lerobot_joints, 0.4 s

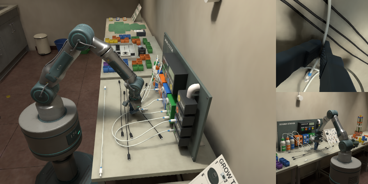R joints -15 34 108 20 48 -41, 491 191 20, -18 20 -96, -65 71 28, 4. Torso joints 85. Base. Camera 821 -759 849, -24 79 -56, 96 30 1
{"j1.pos": -15.5, "j2.pos": 33.5, "j3.pos": 107.7, "j4.pos": 19.5, "j5.pos": 47.6, "j6.pos": -41.3, "grip.pos": 4, "t1.pos": 84.9, "forward.pos": 0.0, "left.pos": 0.0, "turn_left.pos": 0.0}

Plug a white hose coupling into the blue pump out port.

{"j1.pos": -12.6, "j2.pos": 27.8, "j3.pos": 116.0, "j4.pos": 19.4, "j5.pos": 45.9, "j6.pos": -44.6, "grip.pos": 0, "t1.pos": 84.9, "forward.pos": 0.1, "left.pos": 0.0, "turn_left.pos": 0.0}
